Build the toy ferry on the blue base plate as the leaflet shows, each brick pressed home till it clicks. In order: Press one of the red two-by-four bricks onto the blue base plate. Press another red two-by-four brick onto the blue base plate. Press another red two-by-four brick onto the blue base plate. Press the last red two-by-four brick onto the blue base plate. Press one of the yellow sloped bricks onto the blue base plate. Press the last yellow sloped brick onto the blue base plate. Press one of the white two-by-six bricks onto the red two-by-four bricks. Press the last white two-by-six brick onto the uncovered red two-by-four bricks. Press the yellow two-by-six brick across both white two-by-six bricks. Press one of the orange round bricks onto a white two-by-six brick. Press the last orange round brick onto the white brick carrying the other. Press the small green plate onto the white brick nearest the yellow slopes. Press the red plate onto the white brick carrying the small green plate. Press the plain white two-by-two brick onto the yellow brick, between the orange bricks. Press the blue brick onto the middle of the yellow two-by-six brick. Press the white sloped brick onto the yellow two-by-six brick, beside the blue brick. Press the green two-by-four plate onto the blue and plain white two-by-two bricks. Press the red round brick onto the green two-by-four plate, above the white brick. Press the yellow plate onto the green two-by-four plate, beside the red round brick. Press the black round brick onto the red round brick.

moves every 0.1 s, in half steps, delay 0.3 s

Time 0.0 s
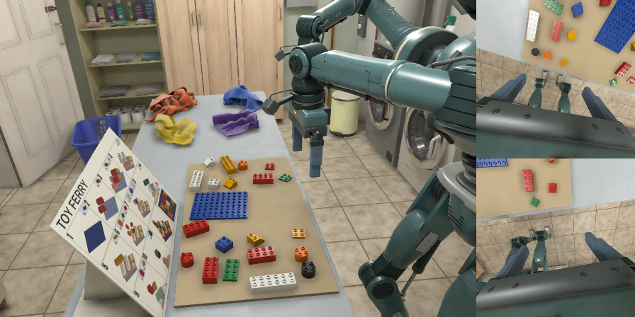C528 R545597531499600500483500599110e599531583 L528597430500600500483500599110e574543372

hold
B501499497
B503495490
B505489480
B507483470
B509478460
B511474451
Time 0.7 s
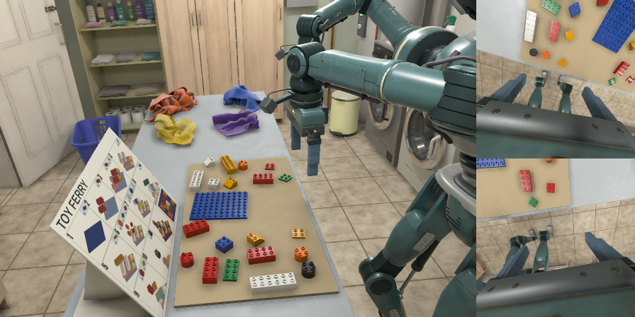C528 R545597532499600500485500599110e600531584 L528597432500600500484500599110e573543373

B513469443
B515466438
B515464434
B515462431
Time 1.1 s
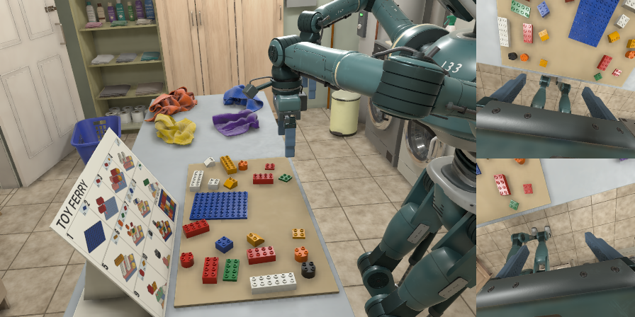C528 R550597554499600500498500600110e609531596 L519597457500600500497500600110e559543390

B516461429
B516461429
B515463430
B514464434
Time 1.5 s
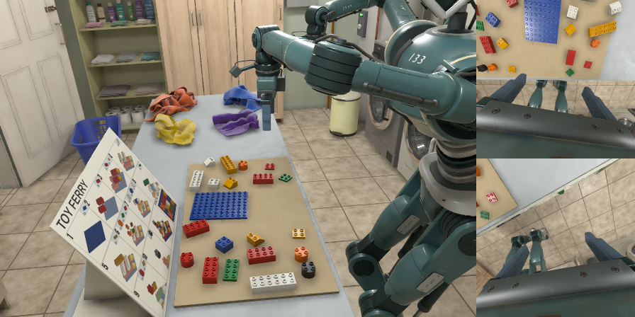C528 R561597586499600500517500598110e627531614 L512597497500600500517500599110e538543422

B514467438
B513470445
B511474452
B509479461
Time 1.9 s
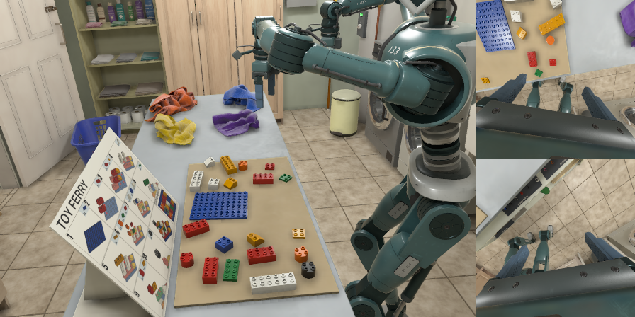C528 R577597612499600500535500594110e649531630 L513597533500600500534500594110e523543459

B507484470
B505490480
B503495490
hold
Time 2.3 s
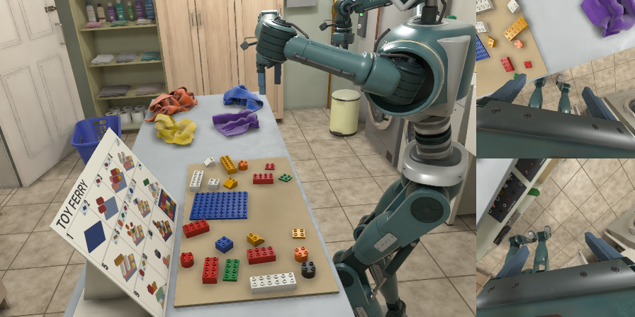C528 R593597631499600500548500588110e667531638 L518597562500600500548501588110e518543488

hold
hold
hold
L497514481500496500460
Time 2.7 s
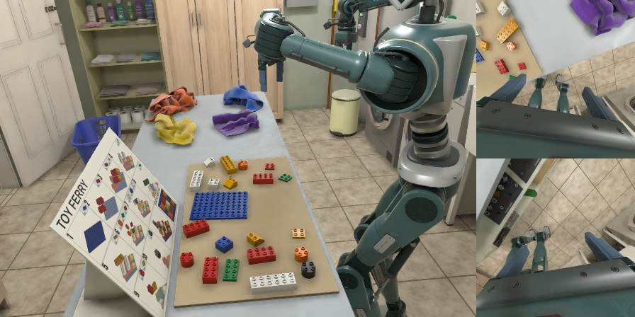C528 R597597635499600500551500586110e672531640 L520597569500600500551500586110e517543495

L492530461500492500460
L486548440500486500460
L484558428500484500460
L483566418500482500460
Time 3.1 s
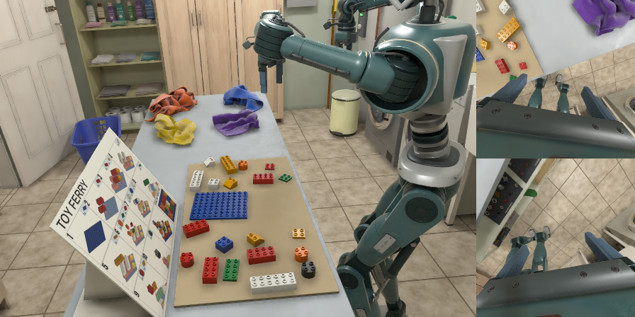C528 R597597635499600500551500586110e672531639 L519599566500600500549500587102e517543493

L484566415500480500465
L482568414499480499500
L484566415499480499500e502524421
L484568415500480500500
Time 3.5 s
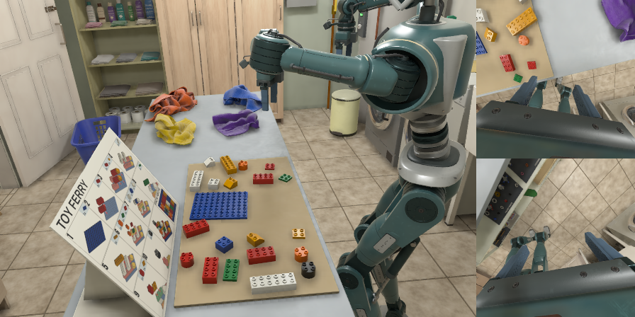C528 R597597635499600500551500586110e672531639 L516611551499600500538500592066e513548479

L484566415500480500500
L482568414500482500500
L482566417500482500500
L483564421500482500500
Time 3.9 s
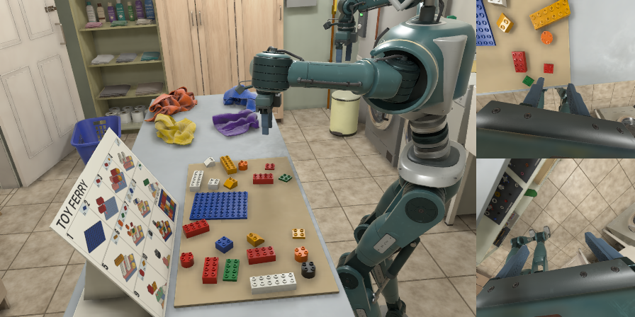C528 R597597635499600500551500586110e672532639 L514623535500600500526500596045e513554462

L484556428500484500500
L489544443500486500500
L492532458500490500500
L495518480
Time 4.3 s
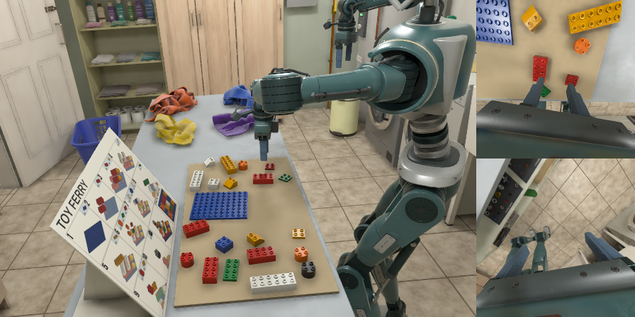C528 R597597635499600500551500586110e672531639 L510639516500600500511500599045e517562446

hold
L500500500
hold
L500502500
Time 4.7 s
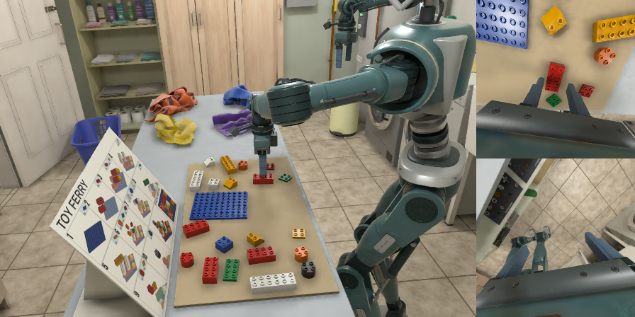C528 R597597635499600500551500586110e672531639 L509645508500600500506500600045e521565439

L497516497
L496532496
L497536497
L500532500e494506511
L500522500500498500500e495500510
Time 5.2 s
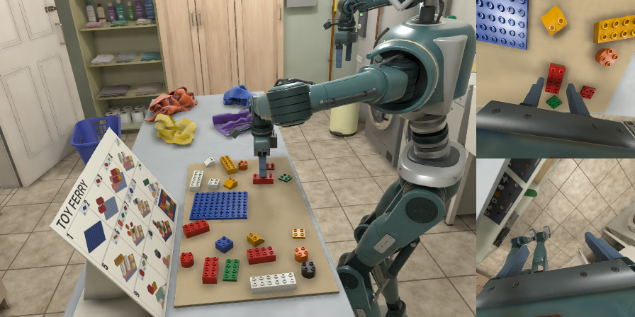C528 R597597635499600500551500586110e672531639 L508647508500600500506500600045e521565439

L499512501
L500506500
L500502500
hold
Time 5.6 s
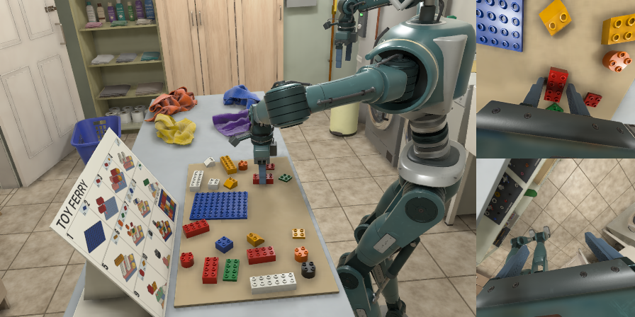C528 R597597635499600500551500586110e672531639 L508653508500600500505500600045e520567441

L500500500500500500476
hold
hold
hold
L500496500
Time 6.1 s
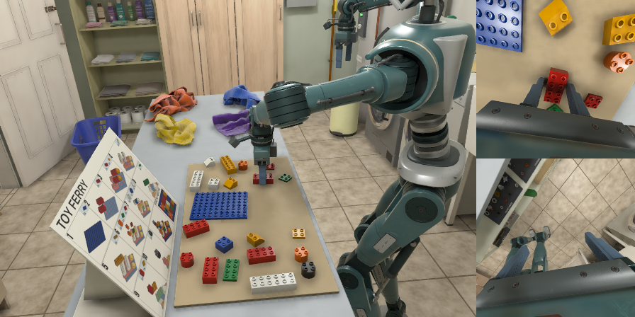C528 R597597635499600500551500586110e672531639 L508653508500600500505500600044e520567441

L497482497
L491466490
L473466470
L455476449
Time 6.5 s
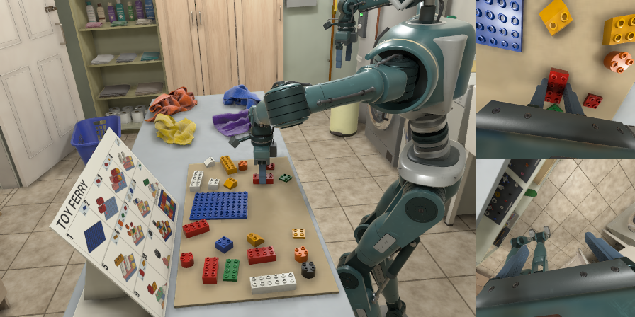C528 R597597635499600500551500586110e672531639 L508653508500600500505500600031e520567441

L440488436500498500500
L436498431
L441504434500496500500
L448504442
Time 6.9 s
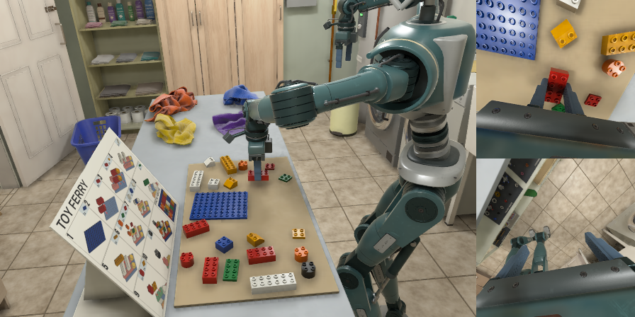C528 R597597635499600500551500586110e672531639 L503647502500600500505500600031e523565435

L460502455
L471502467
L484502482
hold
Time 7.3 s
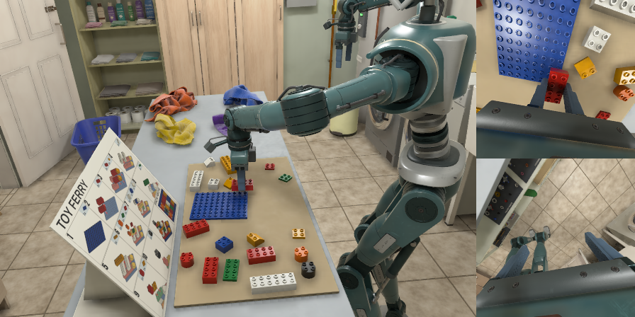C528 R597597635499600500551500586110e672531639 L491647488500600500503500600031e528566428

hold
hold
L500514500503498497500
L501524499505498493500
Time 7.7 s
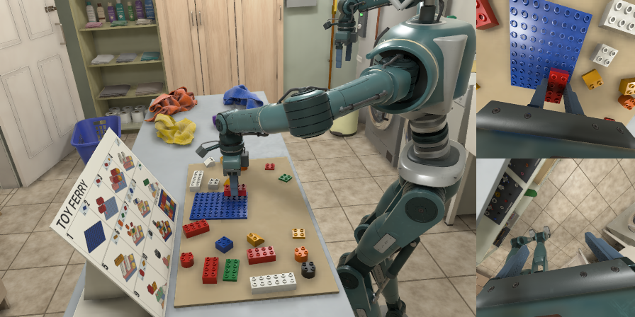C528 R597597635499600500551500586110e672531639 L487648483500600500503500600031e529566427

L506522500
L507508505
L507506505497500503500
L503508503495500507500
